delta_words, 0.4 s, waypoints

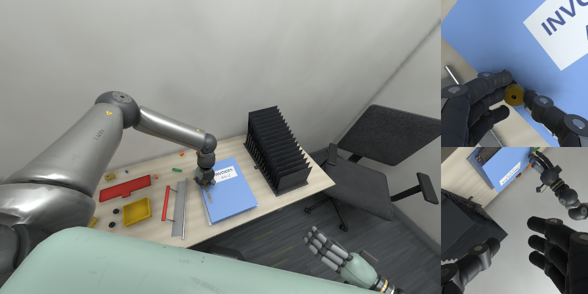R 308 555 90, -56 26 79, -71 -64 -29, 32, tips 0 -26 145, 23 23 147, 0 24 147, -23 24 146. L -84 717 361, -11 99 5, 89 12 -44, 19, tips 0 19 145, 23 -11 145, 0 -18 147, -23 -12 145. Base. Head 10 50. Camera 795, 0 77 64, 100 0 0

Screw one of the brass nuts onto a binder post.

R left 1 open 1t500500500i500499499m500500500r500500500 L tipaway 0 open 7t500504500i500495500m500496500r500495500 B500500500
